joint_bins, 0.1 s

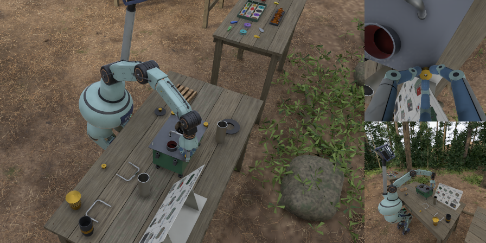R joints 27 42 53 5 76 -23, 559 -280 192, -1 0 -100, 100 -7 -1, 21, tips 0 -18 146, 17 9 146, -17 10 146. Torso joints 167. Base. Camera 955 -1329 1575, -27 65 -71, 90 42 5

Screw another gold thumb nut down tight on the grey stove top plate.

128 128 128 128 128 169 12 128 128 128 128 128 128 128 128 128 128 128 128 128
